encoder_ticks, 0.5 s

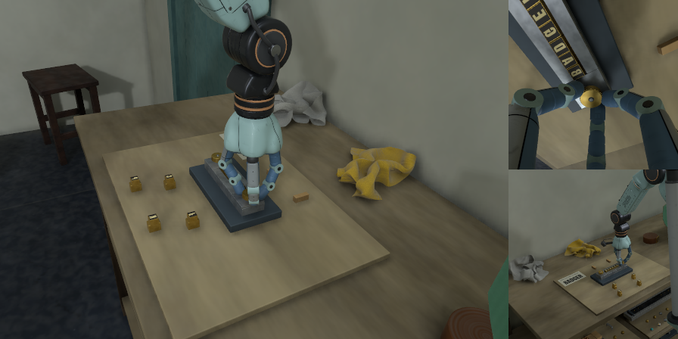R joints -10 34 102 -3 35 61, 478 91 62, 1 0 -100, 67 -74 1, 20, tips 0 -20 146, 7 14 145, -11 13 146. Torso joints 260. Base. Camera 298 -417 449, 29 79 -53, 95 -31 5
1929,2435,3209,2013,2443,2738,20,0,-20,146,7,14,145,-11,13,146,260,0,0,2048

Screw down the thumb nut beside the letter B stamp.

1928,2435,3210,2013,2444,2741,38,0,-25,146,23,15,146,-24,14,146,260,0,0,2048
